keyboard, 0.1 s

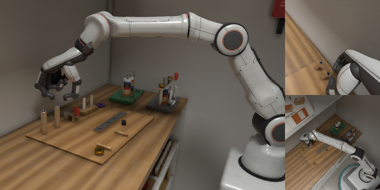R -262 308 798, 1 100 1, -100 1 2, 13, tips 24 42 154, 25 92 156, 9 61 105, -14 57 94, -30 55 84. Base. Camera 1276, 3 31 95, 100 -9 0

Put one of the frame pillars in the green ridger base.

> x1
